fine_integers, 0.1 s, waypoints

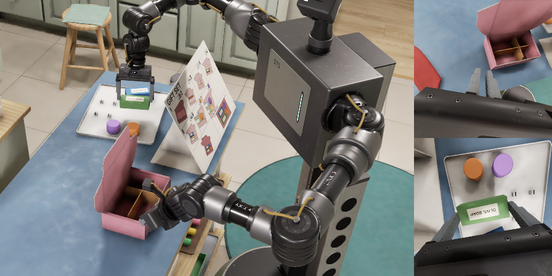R 407 -549 95, 8 17 -98, 90 -44 0, 106. L 603 103 177, 25 -59 -77, -92 -39 0, 13. Base. Camera 1001 1154 1365, -37 -69 -62, -91 42 7
40677,-54941,9468,-25739,-16000,-2402,10562,60277,10303,17746,22098,-14567,8033,1279,0,0,0

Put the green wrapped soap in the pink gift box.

41463,-52619,11218,-26442,-14764,-2292,10081,60417,10405,17676,22167,-14490,7993,1279,5,1,-7
